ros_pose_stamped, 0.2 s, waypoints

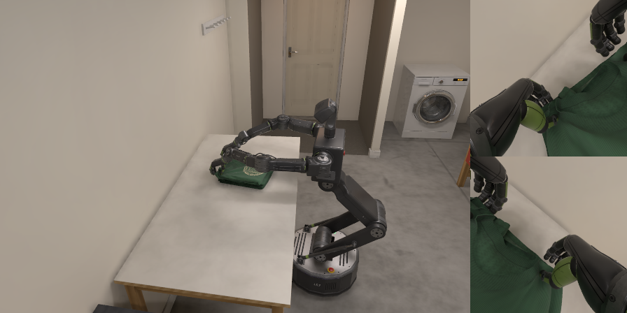R 717 -80 62, 13 2 -99, 98 14 13, 24, tips 16 27 124, 21 65 125, 4 66 125, -13 64 122, -28 67 109. L 717 102 60, 12 -1 -99, -98 13 -12, 28, tips 17 -25 124, 21 -67 125, 4 -68 125, -13 -65 122, -28 -68 109. Base. Camera -41 1774 1201, 31 -82 -49, -95 -32 -6
right_pose: {position: {x: 0.7174, y: -0.0800, z: 0.0616}, orientation: {x: 0.654, y: 0.754, z: 0.050, w: 0.040}}
right_gripper: {position: 0.0236}
right_thumb: {thumb_x: 0.0157, thumb_y: 0.0271, thumb_z: 0.1239}
right_index: {index_x: 0.0210, index_y: 0.0654, index_z: 0.1254}
right_middle: {middle_x: 0.0039, middle_y: 0.0661, middle_z: 0.1249}
right_ring: {ring_x: -0.0126, ring_y: 0.0639, ring_z: 0.1218}
right_little: {little_x: -0.0282, little_y: 0.0667, little_z: 0.1093}
left_pose: {position: {x: 0.7174, y: 0.1024, z: 0.0604}, orientation: {x: -0.656, y: 0.752, z: -0.043, w: 0.040}}
left_gripper: {position: 0.0278}
left_thumb: {thumb_x: 0.0167, thumb_y: -0.0247, thumb_z: 0.1241}
left_index: {index_x: 0.0210, index_y: -0.0672, index_z: 0.1254}
left_middle: {middle_x: 0.0040, middle_y: -0.0677, middle_z: 0.1253}
left_ring: {ring_x: -0.0126, ring_y: -0.0653, ring_z: 0.1216}
left_little: {little_x: -0.0278, little_y: -0.0680, little_z: 0.1095}
base: {forward: 0.0000, left: 0.0000, turn_left: 0.000}

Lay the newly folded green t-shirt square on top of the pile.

right_pose: {position: {x: 0.7465, y: -0.0919, z: 0.0612}, orientation: {x: 0.677, y: 0.725, z: 0.094, w: 0.083}}
right_gripper: {position: 0.0374}
right_thumb: {thumb_x: 0.0147, thumb_y: 0.0191, thumb_z: 0.1239}
right_index: {index_x: 0.0210, index_y: 0.0713, index_z: 0.1256}
right_middle: {middle_x: 0.0040, middle_y: 0.0717, middle_z: 0.1250}
right_ring: {ring_x: -0.0126, ring_y: 0.0729, ring_z: 0.1218}
right_little: {little_x: -0.0272, little_y: 0.0747, little_z: 0.1093}
left_pose: {position: {x: 0.7461, y: 0.1148, z: 0.0580}, orientation: {x: -0.670, y: 0.732, z: -0.087, w: 0.087}}
left_gripper: {position: 0.0270}
left_thumb: {thumb_x: 0.0147, thumb_y: -0.0197, thumb_z: 0.1241}
left_index: {index_x: 0.0210, index_y: -0.0718, index_z: 0.1249}
left_middle: {middle_x: 0.0040, middle_y: -0.0720, middle_z: 0.1250}
left_ring: {ring_x: -0.0126, ring_y: -0.0728, ring_z: 0.1216}
left_little: {little_x: -0.0277, little_y: -0.0740, little_z: 0.1094}
base: {forward: 0.0000, left: -0.0005, turn_left: 0.000}
